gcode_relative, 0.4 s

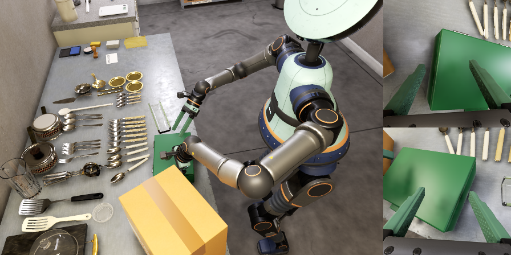R 526 -69 92, 53 53 -66, 39 -85 -36, 80. L 544 148 98, 42 -24 -87, 28 -88 38, 80. Camera 414 838 1018, 4 -71 -71, -100 0 -5

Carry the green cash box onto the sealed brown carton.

T1 G91 G1 X-0.8 Y10.2 Z-25.7
T2 G91 G1 X0.8 Y-11.1 Z-25.8
